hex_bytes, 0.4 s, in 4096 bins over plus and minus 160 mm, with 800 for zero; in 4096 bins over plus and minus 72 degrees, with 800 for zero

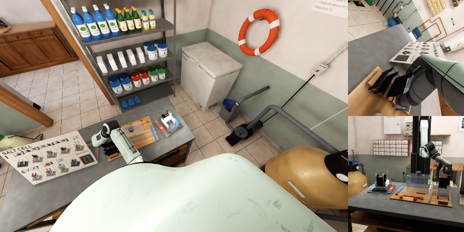R -493 802 326, -15 95 27, -90 -1 -43, 50, tips 20 10 149, 20 104 150, 8 53 77, -13 51 68. Base. Camera 940, 0 82 58, 100 0 0

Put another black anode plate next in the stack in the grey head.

6DA80D4747DB7BE7E6B2D80080080080080080080080E7E780080C7F8800800800
